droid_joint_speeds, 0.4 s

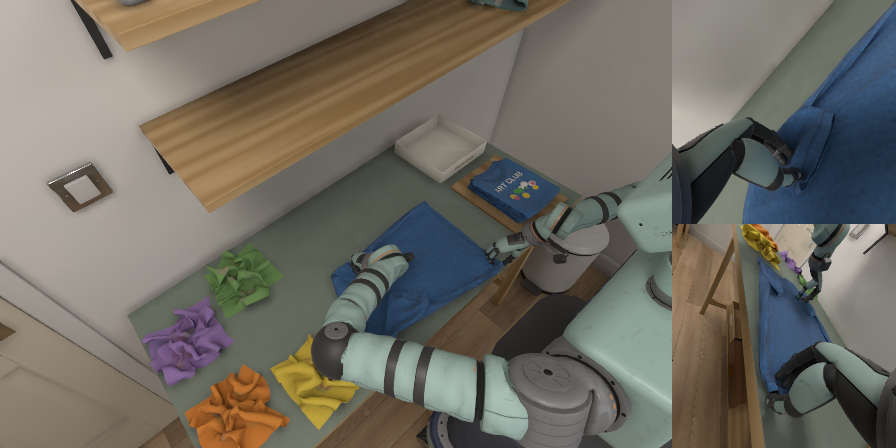R joints 21 65 -46 139 48 -63 47, 333 -157 793, 3 3 -100, 71 70 4, 18, tips 13 24 104, 17 55 105, 3 54 105. L joints 77 52 -88 102 56 -72 110, 548 152 795, 0 0 -100, -100 -4 0, 14, tips 13 -26 105, 18 -53 106, 4 -52 105. Torso joints 217. Base. Camera 127 509 1720, 52 -35 -78, -63 -78 -7

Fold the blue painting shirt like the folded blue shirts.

[0.02, -0.01, 0.00, -0.01, 0.01, -0.02, 0.01, 0.87, 0.000, 0.009, 0.001, 0.000, 0.003, 0.002, 0.000, -0.012, 0.001, 0.00, 0.01, 0.00, 0.01, 0.00, 0.00, 0.01, 1.00, 0.000, -0.008, 0.001, 0.001, 0.016, 0.001, 0.000, 0.014, 0.001, 0.000, 0.000, 0.000, 0.000]
